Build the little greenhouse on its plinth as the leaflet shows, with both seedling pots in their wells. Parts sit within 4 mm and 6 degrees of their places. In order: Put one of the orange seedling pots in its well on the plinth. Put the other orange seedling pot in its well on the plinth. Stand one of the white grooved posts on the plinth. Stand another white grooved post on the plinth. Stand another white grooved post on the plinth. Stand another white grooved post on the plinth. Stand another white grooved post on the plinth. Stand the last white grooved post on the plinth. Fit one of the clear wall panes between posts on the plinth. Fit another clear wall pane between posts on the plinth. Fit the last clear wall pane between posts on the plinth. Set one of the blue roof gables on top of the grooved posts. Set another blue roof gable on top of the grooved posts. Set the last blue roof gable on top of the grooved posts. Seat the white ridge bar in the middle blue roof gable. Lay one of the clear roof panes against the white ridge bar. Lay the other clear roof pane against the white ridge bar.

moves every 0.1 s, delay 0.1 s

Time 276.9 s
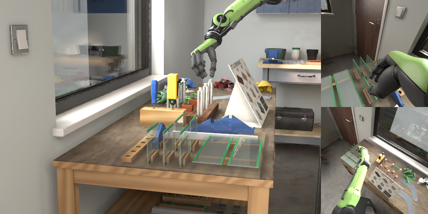C511 R545551639516590460410497457016t515531624i524563626m506563625r490540566e615475700

B538499481
B543499480
R500500499 B547499478
B552499474
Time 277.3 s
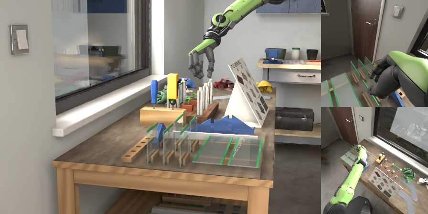C511 R542551635513590459407497463016t515531624i524563626m506563625r490540566e616475690

B556498472
B560498470
B563498470
R500500500 B567498468
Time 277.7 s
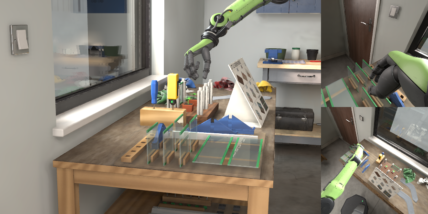C511 R537551628510590458404497471016t515531624i524563626m506563625r490540566e615475676

B569498466
B571498465
B572497464
B573497463
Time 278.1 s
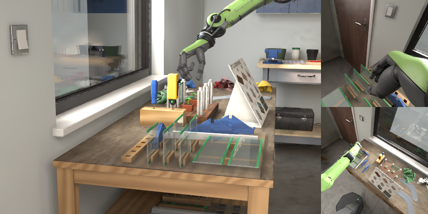C511 R530551619506590458402497481016t515531624i524563626m506563625r490540566e613475659

B574497464
B575497465
B574497464
B574497465
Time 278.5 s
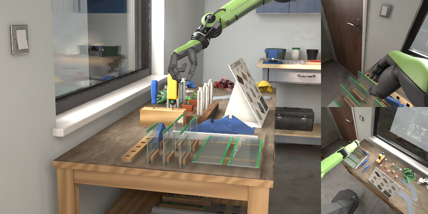C511 R521551611501590457400497492016t515531624i524563626m506563625r490540566e608475642

B572498465
B571498466
B569498465
B566498466
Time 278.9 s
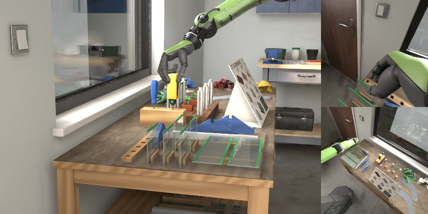C511 R513551605497590457400497501016t515531624i524563626m506563625r490540566e604475629

B562498469
B559498471
B556498473
B552498475
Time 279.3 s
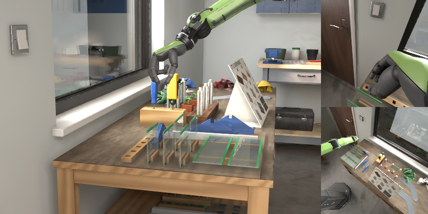C511 R504551600492590458401497512016t515531624i524563626m506563625r490540566e596475613

B547499477
B542499480
B537499482
R501500500 B532499484
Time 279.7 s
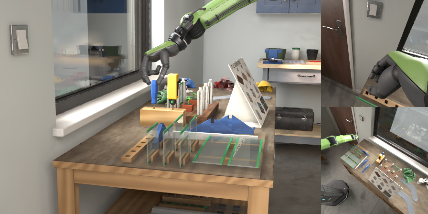C511 R498551596490590459402497518016t515531624i524563626m506563625r490540566e592475605

B526499488
B521499491
B515499494
B509499496
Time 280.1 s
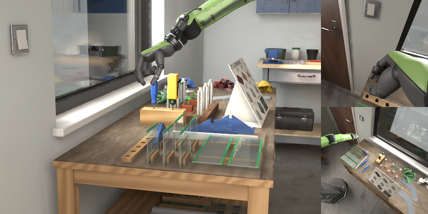C511 R494551595488590459403497523016t515531624i524563626m506563625r490540566e588475600

hold
hold
hold
R500499500
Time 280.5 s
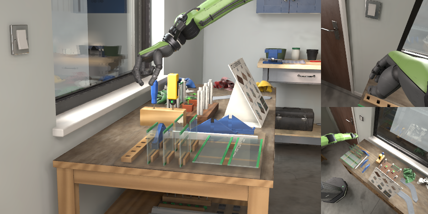C511 R493551593488590459403497523016t515531624i524563626m506563625r490540566e587475598

hold
hold
hold
R502501501 B500500500
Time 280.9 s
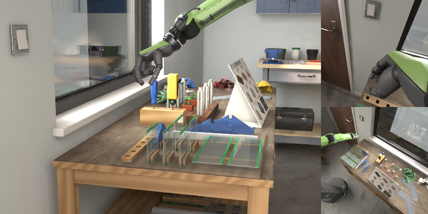C511 R493551594488590459403497523016t515531624i524563626m506563625r490540566e587475599

R508507505498501497500
R514513508496502495500
R511510506496502497500
R504504503498501499500
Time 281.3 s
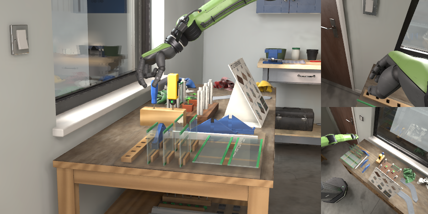C511 R497554596490590457403501525016t515531624i524563626m506563625r490540566e588476600

hold
hold
R500499499
hold
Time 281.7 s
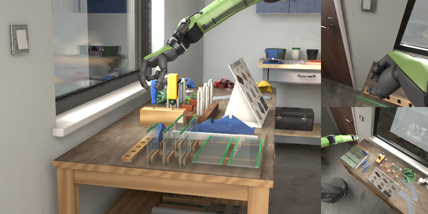C511 R498555596491589455403503525016t515531624i524563626m506563625r490540566e589477601

R500501500
R500506500e500506500
R500513500e500512500
R500519499e500519500
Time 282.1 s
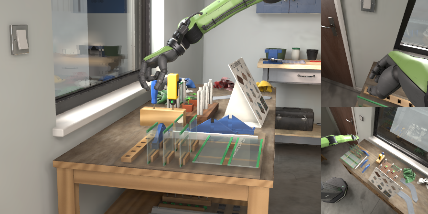C511 R498556596491589455403503525016t515531624i524563626m506563625r490540566e589480600

R500524500e501522501
R500528500e502525502
R500528500e501524501
R499524500e500522500
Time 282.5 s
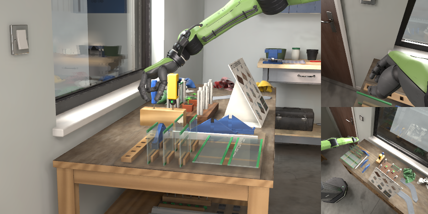C511 R498566596490589456403502526016t515531624i524563626m506563625r490540566e589487601

R499523500e500522500
R498523500e500522500
R498524501e500522500
R499523501e500522500
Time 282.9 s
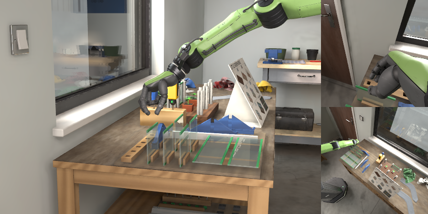C511 R498577596490589456403502526016t515531624i524563626m506563625r490540566e589500601

R499523500e500522500
R499523500e500522500
R499521500e500521499
R499516500e498519498
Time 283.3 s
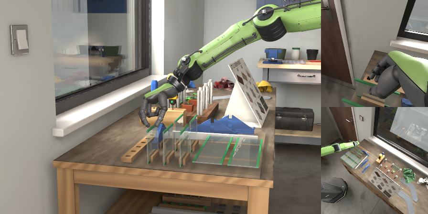C511 R498587596490589456403502526016t515531624i524563626m506563625r490540566e589510601

R499509500e499511499
hold
hold
Rt500502500i500496500m500497500
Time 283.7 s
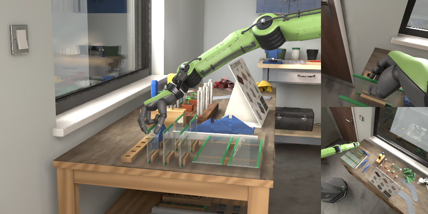C511 R497590596491589455403503525016t515531624i524563626m506563625r490540566e589513600

Rt500504500i500494500m500496500
Ri500494500m500495500
R500500500t500504500i500494500m500495500
Rt500504500i500494500m500495500
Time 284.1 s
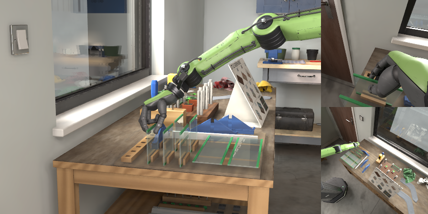C511 R498590596491589455403503525009t515534624i524557626m506559625r490540566e589513600

Ri500494499m500495500
Rt500504500i500496499m500495500
Rt500502499m500500499
Rt500506498i499497499m500499499r500501499
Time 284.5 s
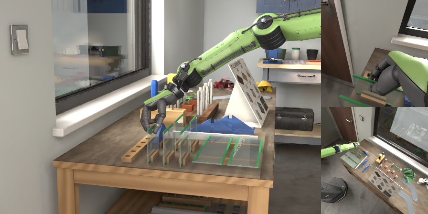C511 R498590596491589455403503525002t515536625i525552626m506553626r490540566e589513600

Rt501511496i498494498m500497498r500500497
hold
Rr500500497
Rr500500497
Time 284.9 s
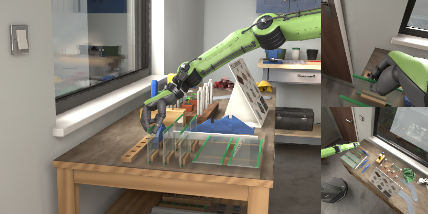C511 R498590596491589455403503525000t515538624i524552626m506553625r490540563e589513600

hold
Rr500501497
Rr500499500
hold
hold
Rr500499501
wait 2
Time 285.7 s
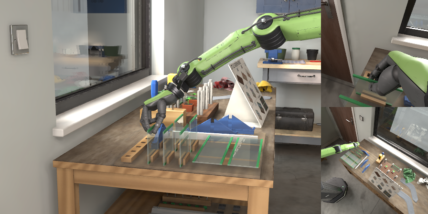C511 R498590596491589455403503525000t515538624i524552626m506553625r490538561e589513601

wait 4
R500499500
R500495500e500495500
R500489500e500489500
R501483499e500483500
R501478499e500479500
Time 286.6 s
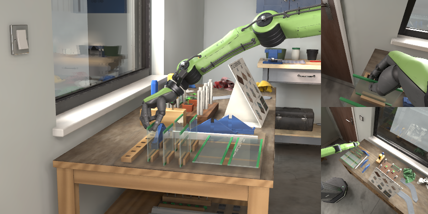C511 R497586596491589455403503525000t515538624i524552626m506553625r490538561e589509600

R501474500e499476499
R501470500e498475498
R501472500e499476498
R501476500e500477500
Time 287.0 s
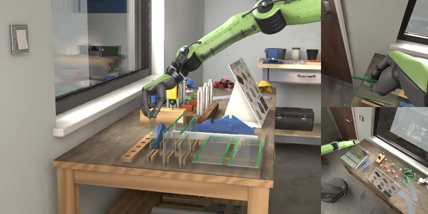C511 R497575596492589455403503525000t515538624i524552626m507554625r490538561e588498600

R502476500e500478500
R502476499e500477500
R502477499e500477500
R502476499e500477500
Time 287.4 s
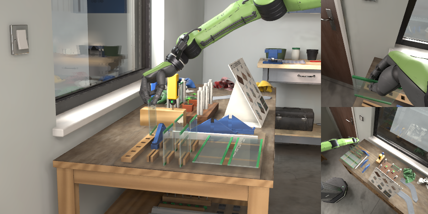C511 R497565596492589455403503525000t515538624i524552626m507554625r490538561e588488600

R502476500e500477500
R502476500e500477500
R502476500e500478500
R502475499e500477499
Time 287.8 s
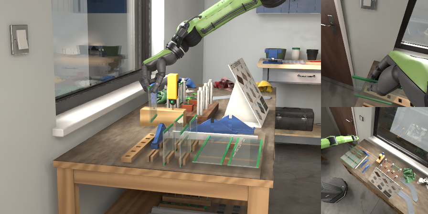C511 R497555596492589455403503525000t515538624i524552626m507554625r490538561e588478600

R502476499e500477500
R502477499e500478500
R502479500e500478500
R502483500e501480501
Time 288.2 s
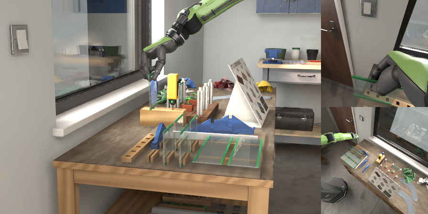C511 R497546596491589455403503525000t515538624i524552626m507554625r490538561e588468600

R501488500e501487501
hold
hold
hold
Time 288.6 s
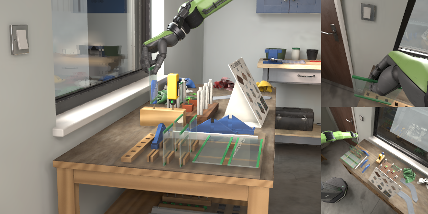C511 R498543596491589455403503525000t515538624i524552626m507554625r490538561e589465601

hold
hold
R496482502499498498500
R492466504498497497500
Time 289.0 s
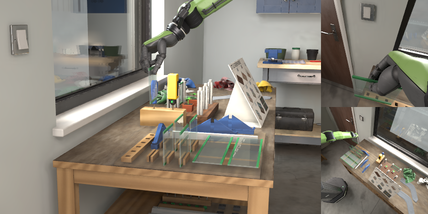C511 R497540597492589455403504524000t515538624i524552626m507554625r490538561e588464600

R492464504498497497500
R496474502498498497500
R499485501
hold
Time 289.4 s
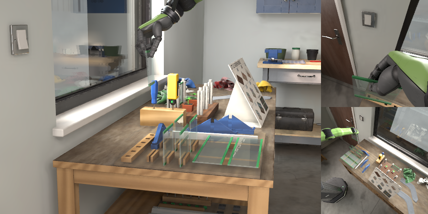C511 R495529598497588452403508521000t515538624i524552626m507554625r490538561e586461597

R500499500
hold
hold
B496500503
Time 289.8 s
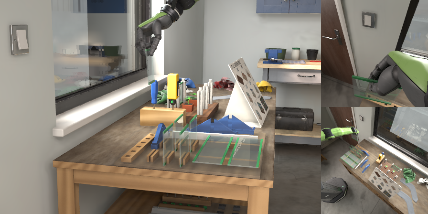C511 R495529598497588452403508521000t515538624i524552626m507554625r490538561e586461597

B490500507
B482500513
B475500518
B467499523
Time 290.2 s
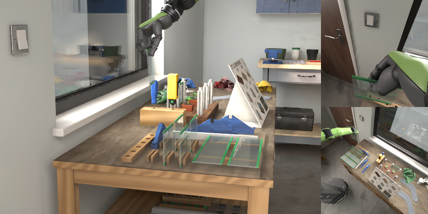C511 R496529596499588452402508518000t515538624i524552626m507554625r490538561e588461599

R501499501 B460499527
R501499499 B454499531
B449499535
B444498540
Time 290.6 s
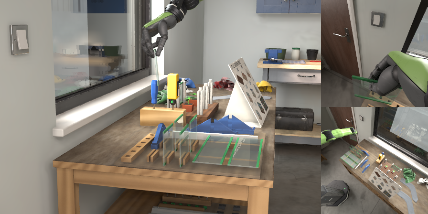C511 R501529594503588452401508509000t515538624i524552626m507554625r490538561e592461605

B439498544
B436497546
B432497548
B430497548
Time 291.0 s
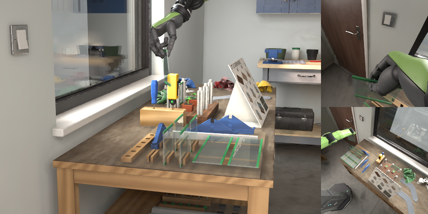C511 R509529590510588453400508495000t515538624i524552626m507554625r490538561e597461613

B428497549
B428496551
B427496552
B428496550
